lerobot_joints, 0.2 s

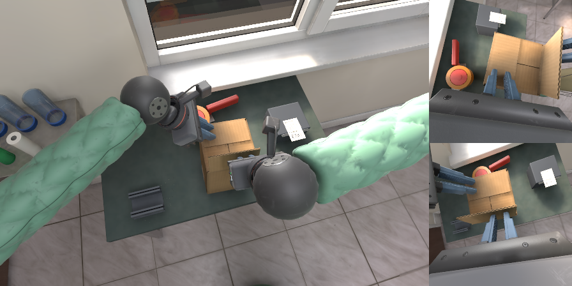R joints 92 26 -93 124 -120 93 -78, 659 46 293, 50 -3 -87, -7 -100 0, 16. L joints 81 47 -84 104 107 -64 -44, 767 103 259, -4 -57 -82, -100 8 0, 16. Torso joints 693. Base. Camera 506 178 805, 38 -13 -91, -27 -96 3
{"right_j1.pos": 91.8, "right_j2.pos": 26.2, "right_j3.pos": -93.5, "right_j4.pos": 123.7, "right_j5.pos": -120.1, "right_j6.pos": 93.0, "right_j7.pos": -78.1, "right_grip.pos": 14, "left_j1.pos": 81.1, "left_j2.pos": 47.4, "left_j3.pos": -84.3, "left_j4.pos": 104.3, "left_j5.pos": 106.6, "left_j6.pos": -63.6, "left_j7.pos": -43.5, "left_grip.pos": 15, "t1.pos": 692.6, "forward.pos": 0.0, "left.pos": 0.0, "turn_left.pos": 0.0}

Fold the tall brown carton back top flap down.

{"right_j1.pos": 91.4, "right_j2.pos": 26.6, "right_j3.pos": -94.0, "right_j4.pos": 120.6, "right_j5.pos": -121.1, "right_j6.pos": 90.9, "right_j7.pos": -80.8, "right_grip.pos": 14, "left_j1.pos": 81.1, "left_j2.pos": 47.3, "left_j3.pos": -84.4, "left_j4.pos": 104.1, "left_j5.pos": 106.5, "left_j6.pos": -63.6, "left_j7.pos": -43.5, "left_grip.pos": 15, "t1.pos": 692.2, "forward.pos": 0.1, "left.pos": 0.0, "turn_left.pos": 0.0}
